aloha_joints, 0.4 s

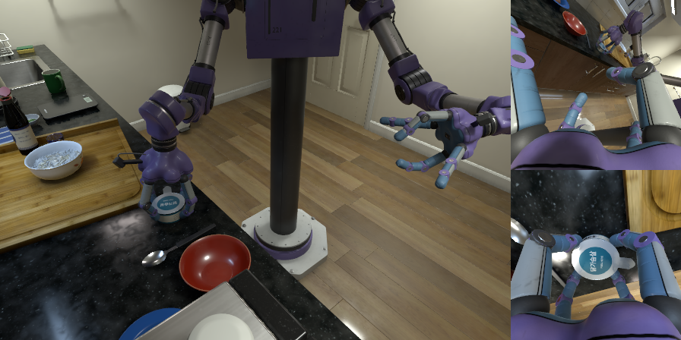R joints 34 13 79 60 -140 -99, 669 -395 31, 7 -10 -99, -85 52 -12, 78, tips 0 -47 179, 47 0 179, 0 50 179, -50 1 179. L joints 34 22 71 135 -119 146, 670 206 189, 8 -96 -27, 2 -27 96, 60, tips 0 40 179, 144 0 160, 0 -39 179, -144 0 159. Camera 1368 -166 644, -81 1 -58, 3 100 -2
[0.600, 0.390, 1.235, 2.356, -2.086, 2.544, 0.31, 0.000, 0.040, 0.179, 0.144, 0.000, 0.160, 0.000, -0.039, 0.179, -0.144, 0.000, 0.159, 0.602, 0.231, 1.377, 1.050, -2.449, -1.726, 0.40, 0.000, -0.047, 0.179, 0.047, 0.000, 0.179, 0.000, 0.050, 0.179, -0.050, 0.001, 0.179]

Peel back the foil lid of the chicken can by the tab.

[0.600, 0.390, 1.235, 2.356, -2.086, 2.544, 0.31, 0.000, 0.040, 0.179, 0.146, 0.000, 0.157, 0.000, -0.040, 0.178, -0.146, 0.000, 0.157, 0.601, 0.229, 1.377, 1.045, -2.449, -1.727, 0.32, 0.000, -0.018, 0.167, 0.007, 0.000, 0.161, 0.000, 0.009, 0.160, -0.009, 0.000, 0.161]
